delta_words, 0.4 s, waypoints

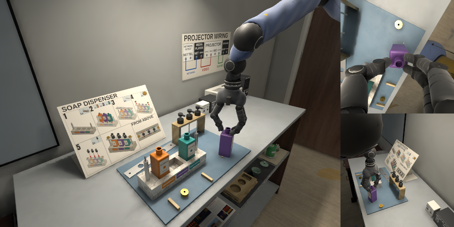R 230 380 660, 0 100 0, 88 0 -48, 28, tips 0 -26 177, 15 24 178, -15 25 178. Base. Camera 1341, -1 42 91, 100 3 0

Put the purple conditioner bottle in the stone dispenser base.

R right 0 tipaway 0 close 11t500507500i500495500m500495500 B500500500
